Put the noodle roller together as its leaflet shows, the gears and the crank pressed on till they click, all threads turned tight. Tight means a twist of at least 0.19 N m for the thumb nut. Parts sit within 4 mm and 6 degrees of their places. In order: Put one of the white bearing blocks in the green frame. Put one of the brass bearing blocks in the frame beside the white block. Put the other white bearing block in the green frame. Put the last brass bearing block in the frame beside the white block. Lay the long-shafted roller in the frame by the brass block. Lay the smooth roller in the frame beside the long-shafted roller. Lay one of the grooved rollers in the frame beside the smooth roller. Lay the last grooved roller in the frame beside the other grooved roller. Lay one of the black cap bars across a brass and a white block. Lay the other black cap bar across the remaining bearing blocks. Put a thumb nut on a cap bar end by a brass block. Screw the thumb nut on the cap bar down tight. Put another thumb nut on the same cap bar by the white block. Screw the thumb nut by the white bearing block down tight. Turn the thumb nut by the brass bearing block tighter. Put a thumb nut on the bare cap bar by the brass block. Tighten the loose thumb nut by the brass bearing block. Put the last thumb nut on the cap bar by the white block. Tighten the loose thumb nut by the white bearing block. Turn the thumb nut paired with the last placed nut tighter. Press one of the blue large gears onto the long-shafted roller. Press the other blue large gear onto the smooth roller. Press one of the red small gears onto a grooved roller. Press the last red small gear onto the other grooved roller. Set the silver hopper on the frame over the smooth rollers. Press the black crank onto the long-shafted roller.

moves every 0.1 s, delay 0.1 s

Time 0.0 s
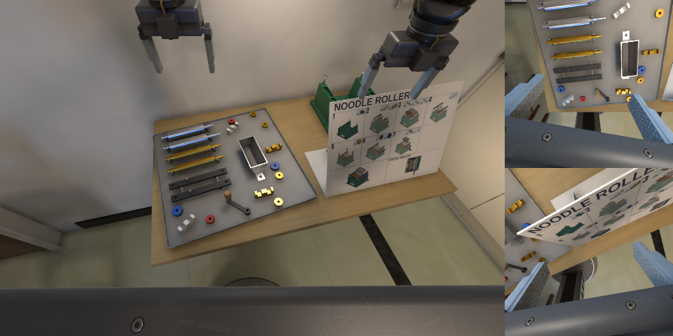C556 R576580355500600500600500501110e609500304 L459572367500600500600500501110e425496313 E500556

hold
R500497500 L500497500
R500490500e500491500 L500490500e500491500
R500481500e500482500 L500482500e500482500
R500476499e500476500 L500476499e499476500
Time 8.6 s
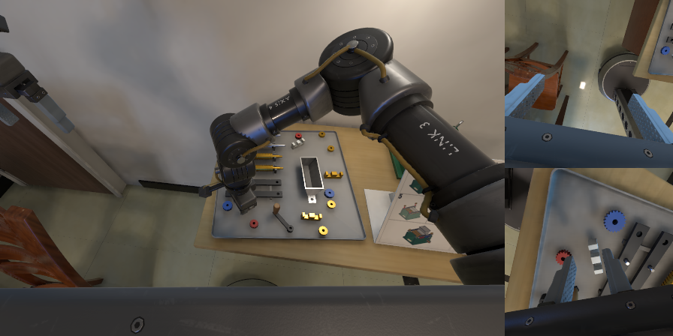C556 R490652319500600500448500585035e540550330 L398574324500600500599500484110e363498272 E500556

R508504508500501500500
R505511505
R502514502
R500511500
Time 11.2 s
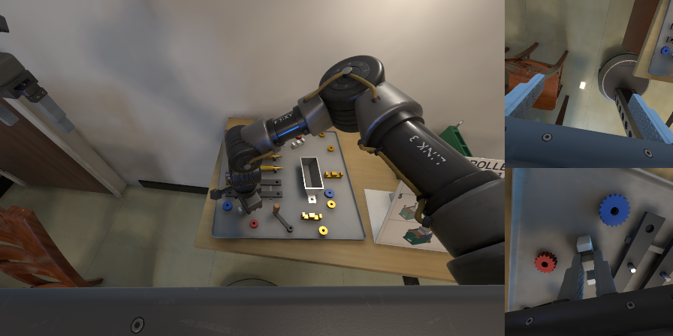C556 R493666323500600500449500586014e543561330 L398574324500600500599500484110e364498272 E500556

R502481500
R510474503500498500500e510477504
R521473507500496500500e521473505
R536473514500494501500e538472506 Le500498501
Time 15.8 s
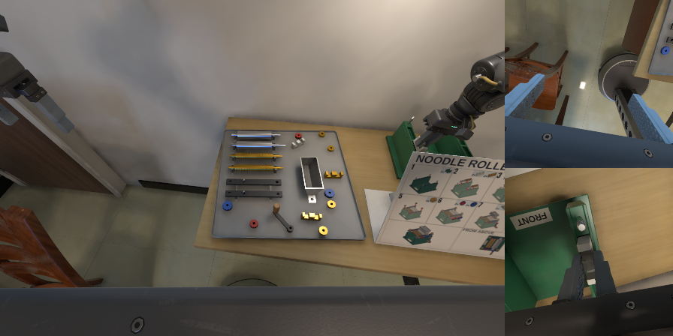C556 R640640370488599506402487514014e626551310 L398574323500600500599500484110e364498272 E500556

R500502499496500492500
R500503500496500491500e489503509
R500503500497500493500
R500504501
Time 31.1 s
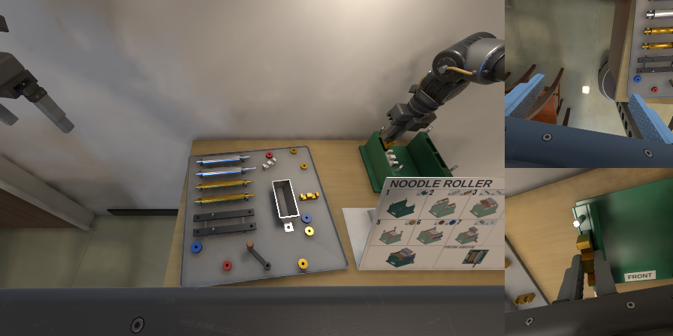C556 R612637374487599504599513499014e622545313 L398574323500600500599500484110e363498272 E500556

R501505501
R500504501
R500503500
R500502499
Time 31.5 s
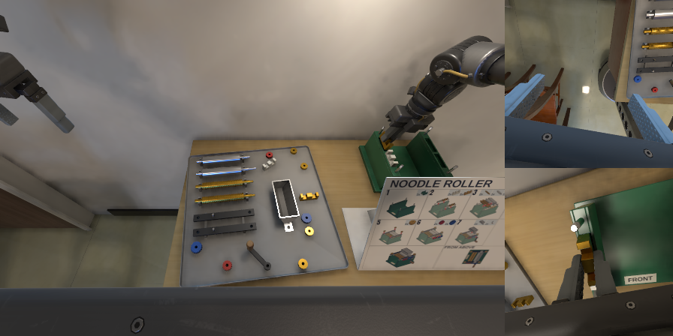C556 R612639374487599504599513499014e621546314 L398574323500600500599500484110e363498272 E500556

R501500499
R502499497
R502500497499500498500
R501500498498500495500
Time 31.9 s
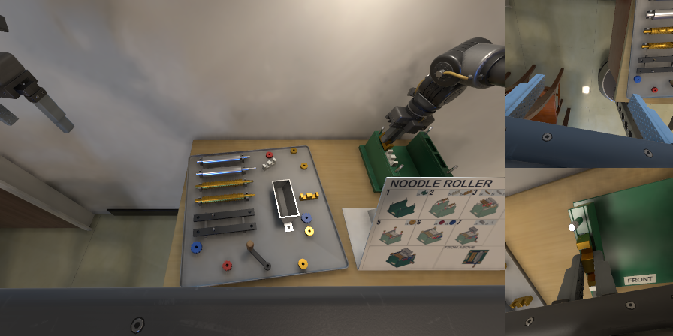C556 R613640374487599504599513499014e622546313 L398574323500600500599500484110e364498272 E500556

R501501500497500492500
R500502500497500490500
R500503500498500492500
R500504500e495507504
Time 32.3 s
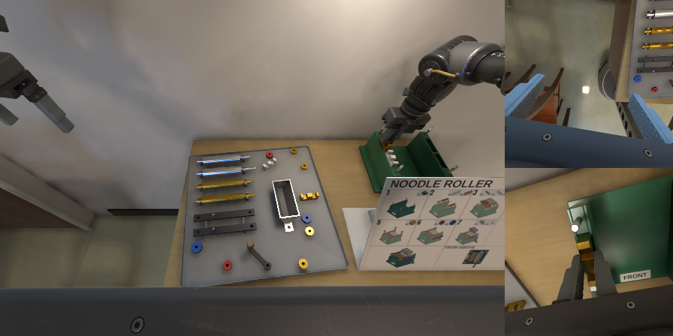C556 R613640374498600500600502499014e618546316 L398574323500600500599500484110e364498272 E500556

R500504501 Le500500500
R500505501
hold
hold
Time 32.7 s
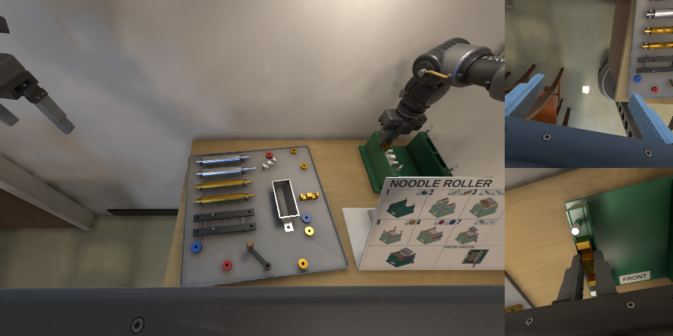C556 R612642374500600500600500499014e616549318 L398574323500600500599500484110e363498272 E500556

hold
hold
R500501500500500499513
hold
hold
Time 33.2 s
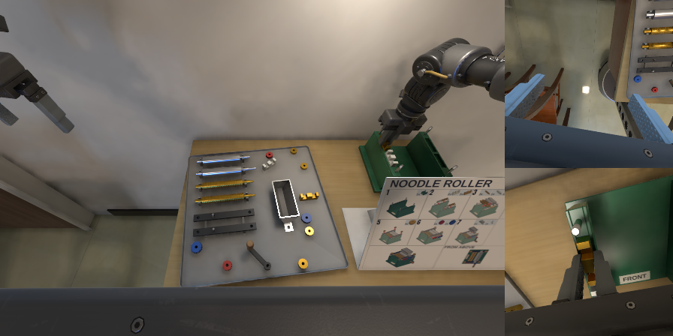C556 R612642374500600500600500499014e616549318 L398574323500600500599500484110e364498272 E500556

hold
hold
hold
hold
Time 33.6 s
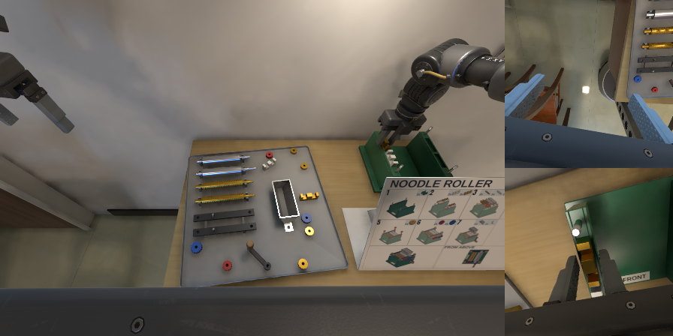C556 R612642374501600500600499499027e616549318 L398574323500600500599500484110e364498272 E500556

hold
R500491500
R499483500500499500500
R491481500500494500500e498484500
R481487499500488501500
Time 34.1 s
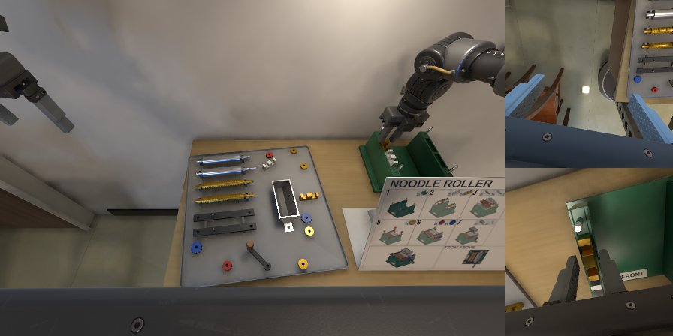C556 R612638374501600500600499500027e616547317 L398574323500600500599500484110e363498272 E500556

R467495498500479500500
R455503497499472500503
R444508497499465500500
R439509496500460501500e477496513
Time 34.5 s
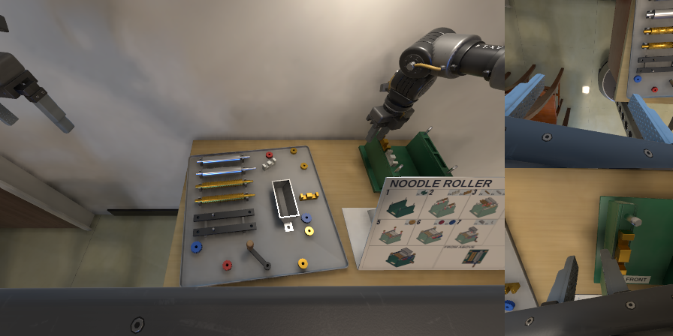C556 R597637374501600500595500531030e614543319 L398574323500600500599500484110e363498272 E500556

R436509496500458501500e471495515
R436509495500458500500e467497516
R435510495500459500500e461500517
R436510495500459500503e458500516
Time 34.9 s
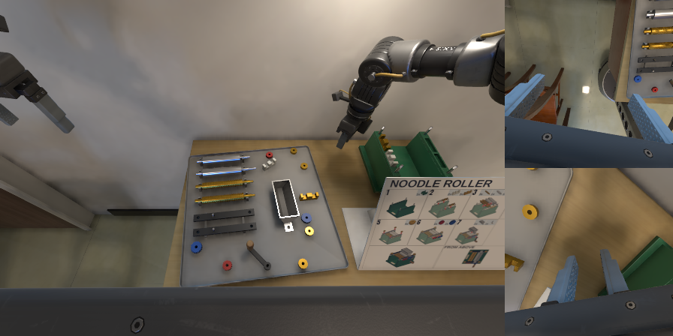C556 R572641372501600500561500579030e602542325 L398574323500600500599500484110e364498272 E500556

R436510496500459501500e454501515
R436509496500458501504e453505513
R435509496500458500500
R437509496500459500500
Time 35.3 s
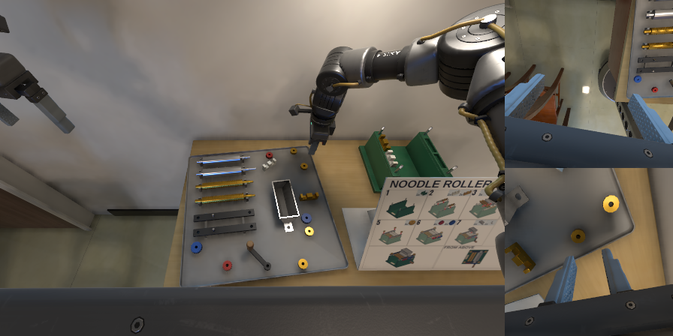C556 R546645370500600500508500600034e584543331 L398574323500600500599500484110e364498272 E500556

R438509495500460500500e451511506
R443509496500463501500e454511503
R453512497500469501500
R465515498500477500500
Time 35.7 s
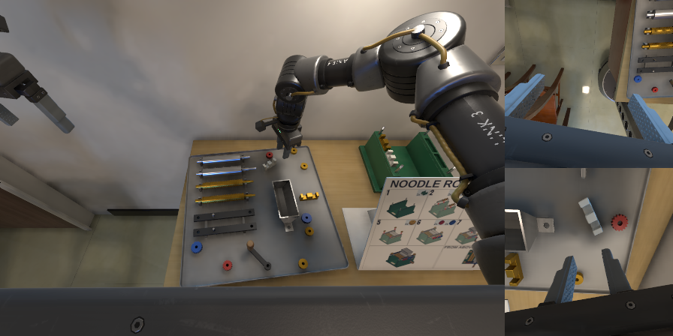C556 R522649368500600500455500589034e564547333 L398574323500600500599500484110e364499272 E500556

R481518498500487500500
R491517500e492519499
R499511501e501516500
hold
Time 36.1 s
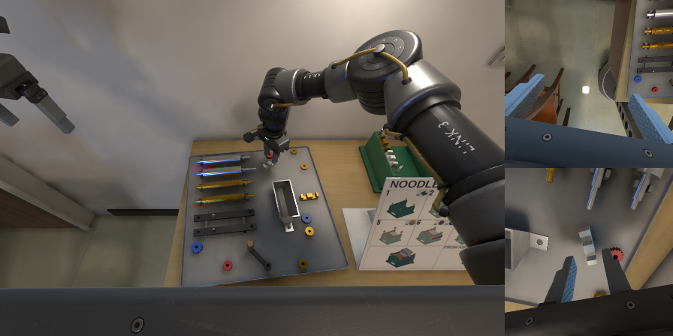C556 R514656367500600499441501581034e554552333 L398574323500600500599500484110e364498272 E500556

R501500500501500500500
R500500499
hold
hold
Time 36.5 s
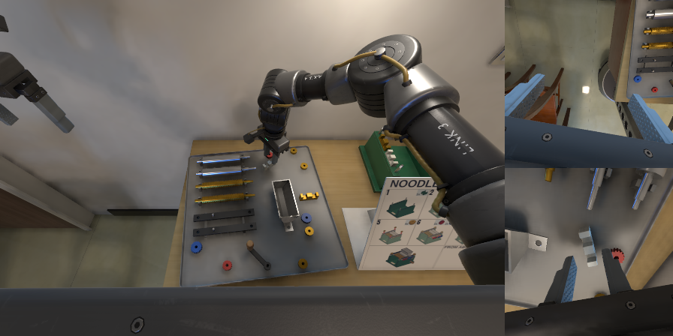C556 R514656367500600500441500581034e554554333 L398574323500600500599500484110e364498272 E500556

R500505500
R499510500
R498516499500499500500
R498518499
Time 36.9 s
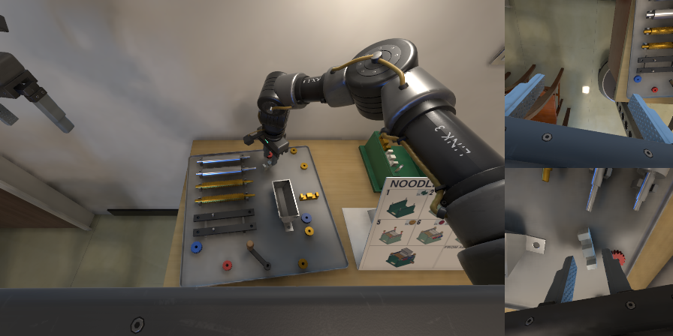C556 R514659367500600500441500581034e554556333 L398574323500600500599500484110e363498272 E500556

R500517499
R501513499
R501507500
R500502500
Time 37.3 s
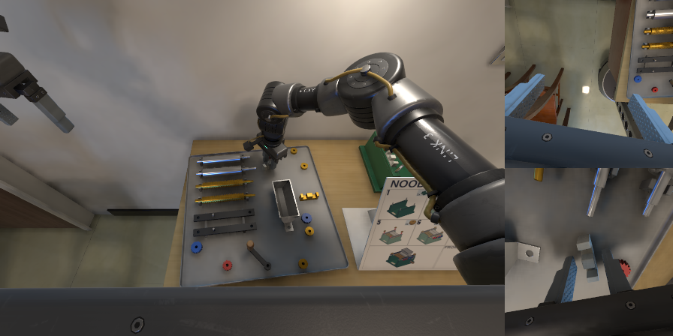C556 R514665367500600500440500580034e552561332 L398574323500600500599500484110e364498272 E500556

hold
R500499500500500501466
R500500500
R500500500500500500500
hold
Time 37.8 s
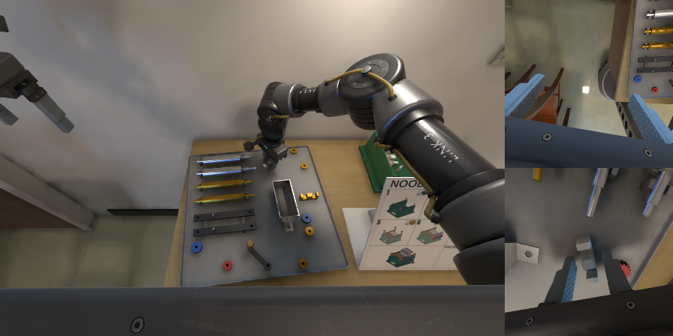C556 R514665367500600500440500580032e553561332 L398574323500600500599500484110e364498272 E500556

hold
hold
hold
hold
R501491500
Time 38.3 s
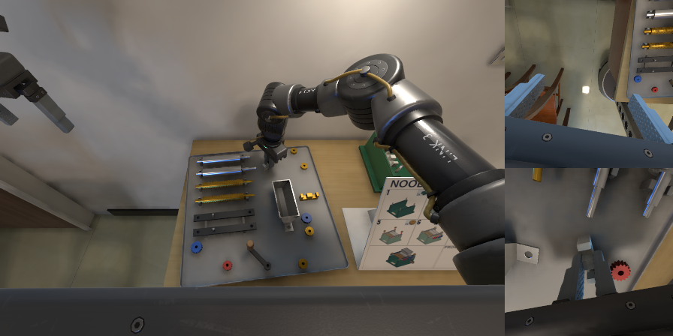C556 R514665367500600500440500580014e552561332 L398574323500600500599500484110e364498272 E500556

R502481500
R510471499500498500500
R522468498500496501500
R538466497500493501500e544466502
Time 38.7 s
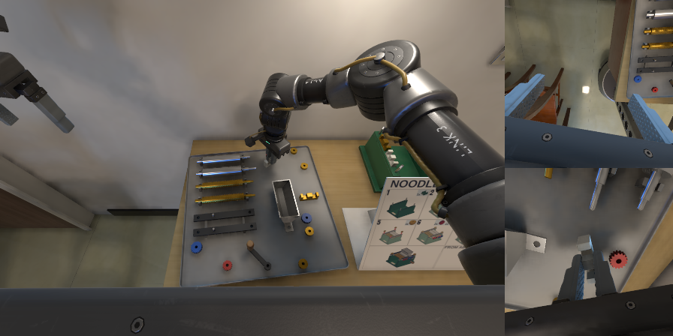C556 R516657367500600500439500579014e555556333 L398574323500600500599500484110e364498272 E500556

R550467496500491502500e553465498
R557468495500489501500e557464493
R559468495500489501500e558471489
R559470494500489501500e559480485
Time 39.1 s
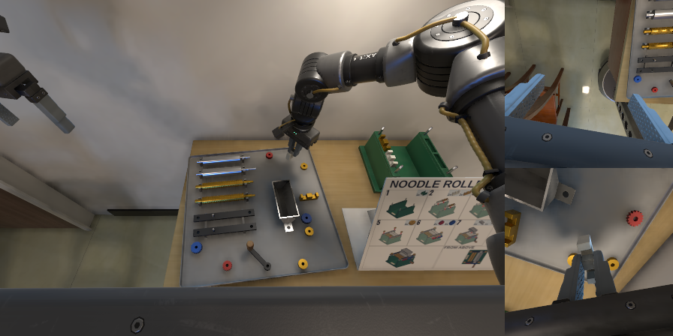C556 R536644365498600502429497570014e575542332 L398574323500600500599500484110e363498272 E500556

R560472495500489502500
R561478494500488502500
R563482495500488501500e553492476
R565487494501488501500
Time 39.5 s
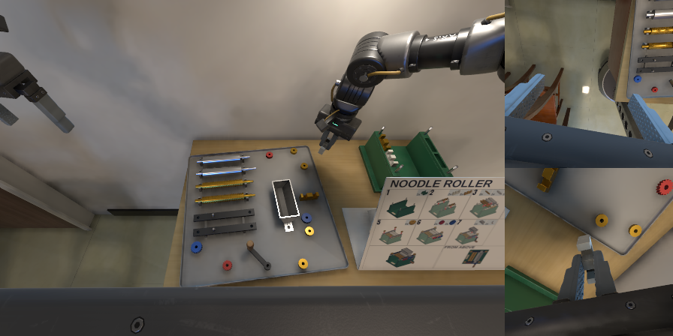C556 R560634363495600501419495558014e599534325 L398574323500600500599500484110e364498272 E500556

R565492494501488501500e550502471
R566496494501488501500e546505470
R565498494501488501500e540506471
R566499494501488501500e536510472
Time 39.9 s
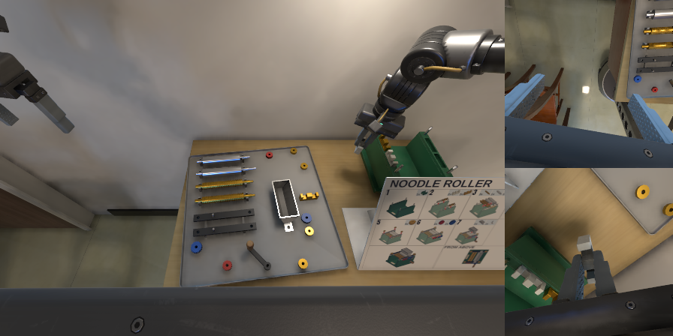C556 R587630361493600502410493543014e619535314 L398574323500600500599500484110e363498272 E500556

R566500495501488501500e531508473
R566501495502488501500e527508474
R565500495502487501500e522509478
R566499494502487501500e518507481
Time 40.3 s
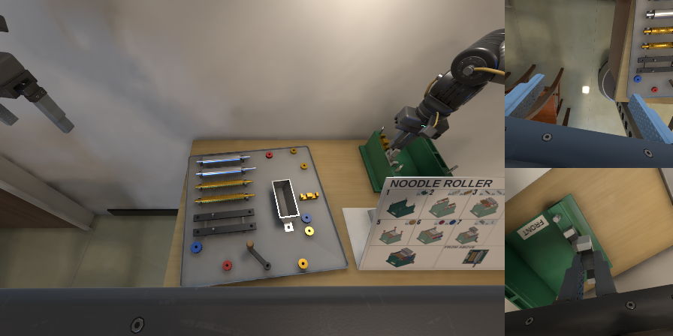C556 R613630359490599503404490527014e632538303 L398573323500600500599500484110e363498272 E500556

R566500494502487501500e513507486
R564501494502488501500e507506492
R561501494502489501500e502506498
R550503496502490500500e498507503
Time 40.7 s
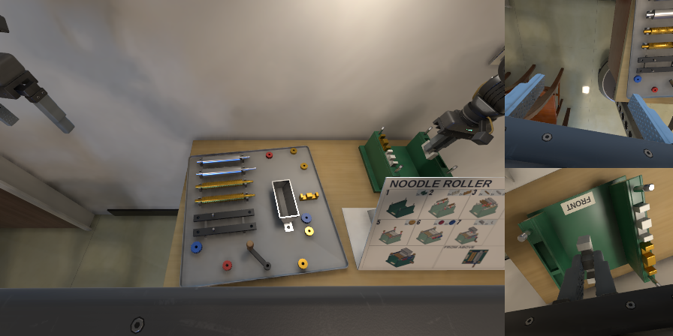C556 R639631357487599503401487510014e638541297 L398574323500600500599500484110e363498272 E500556

R537508497501492500500e496512508
R521514499e495515509
R510517500e497514506
R502512500e499509502 Le500499501
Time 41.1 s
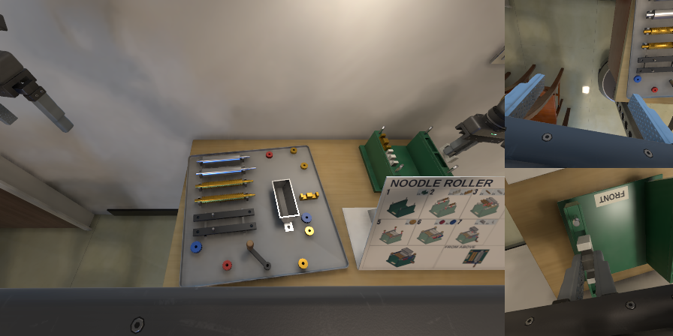C556 R653634356487599504401486502014e636545299 L398573323500600500599500484110e364498272 E500556

R500504500
hold
hold
hold
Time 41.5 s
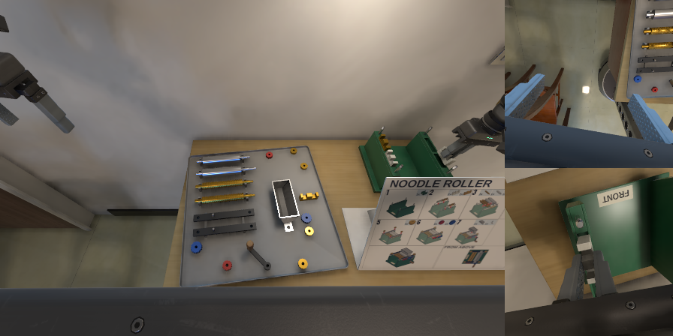C556 R653637356487599504401487502014e636548300 L398574323500600500599500484110e363498272 E500556

hold
R500501500
R500503500
R500504500501499500500
R500505501
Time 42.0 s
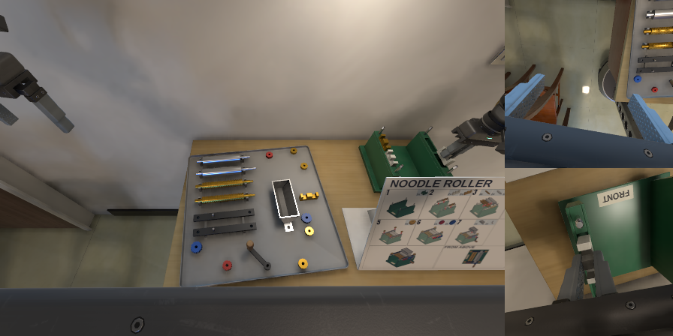C556 R653637357487599504401487501014e636548300 L398573323500600500599500484110e363498272 E500556

R500505501
R500504501
R500503500
hold
